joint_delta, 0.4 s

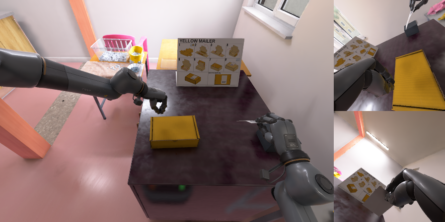R joints -36 20 6 128 -50 2 74, 468 -337 1063, 84 0 -55, 55 0 84, 0, tips 17 43 123, 24 55 124, 6 54 124, -13 42 57. L joints 102 50 -129 89 -3 19 108, 600 32 993, -3 -7 -100, -50 87 -5, 0, tips 17 -42 123, 24 -53 125, 6 -50 124, -13 -41 61. Torso joints 720. Base. Head 0 46. Camera 130 0 1477, 70 0 -72, 0 -100 0

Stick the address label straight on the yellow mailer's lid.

R556481354512409388487500t502516494i499490496m500492496r500499501 L499500500500500500500500t501496499i500501499m500500499r500500500 B500500500
